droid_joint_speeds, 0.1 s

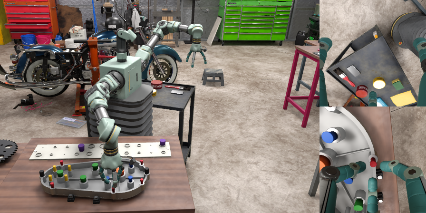R joints -46 113 1 41 -69 89 -142, 342 -766 1096, 0 0 -100, -34 -94 0, 29, tips 0 -22 146, 20 12 147, -20 11 147. L joints -17 129 22 94 -87 107 -107, 414 434 1300, 0 0 -100, 0 -100 0, 142, tips 0 82 147, 71 -41 147, -71 -41 147. Torso joints 482. Base. Camera 840 -1623 1909, -29 86 -42, 94 33 1

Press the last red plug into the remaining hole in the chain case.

[-0.12, -0.03, 0.07, 0.00, 0.05, -0.09, 0.03, 0.79, 0.000, 0.000, 0.000, 0.000, 0.000, 0.000, 0.000, 0.000, 0.000, 0.00, 0.00, 0.00, 0.00, 0.00, 0.00, 0.00, 0.00, 0.000, 0.000, 0.000, 0.000, 0.000, 0.000, 0.000, 0.000, 0.000, 0.000, 0.000, 0.000, 0.00]
